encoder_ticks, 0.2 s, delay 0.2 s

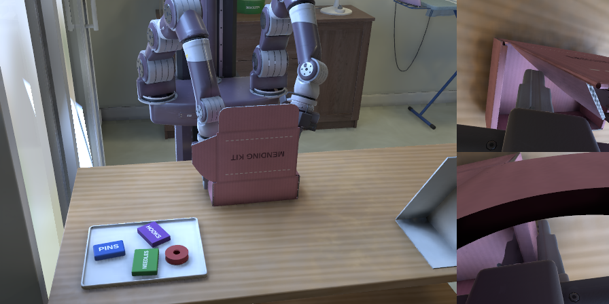R joints -18 40 3 107 -2 30 20, 439 -72 788, 0 -2 -100, -1 -100 2, 13. L joints 3 21 9 112 43 30 -36, 482 136 891, 27 -32 -91, 0 -94 33, 0. Torso joints 593. Base. Camera 1639 -242 1514, -87 16 -46, 18 98 1
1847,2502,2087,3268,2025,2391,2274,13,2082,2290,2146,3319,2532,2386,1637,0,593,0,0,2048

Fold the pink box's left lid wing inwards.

1841,2514,2089,3260,2002,2392,2303,5,2041,2311,2134,3297,2498,2366,1701,0,592,0,0,2048
